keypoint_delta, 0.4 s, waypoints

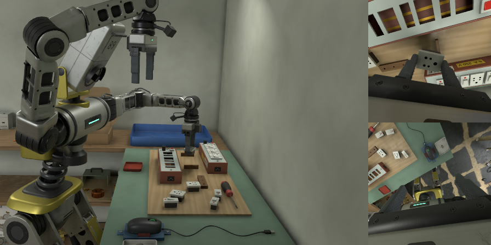R -115 99 1026, 0 100 0, -22 0 -98, 110. L 48 464 1576, 0 100 0, 36 0 93, 53. Base. Camera 1390, 1 22 98, 100 -5 0

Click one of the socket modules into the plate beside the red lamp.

R499500500501501499501501499 L440500549526500465472500533
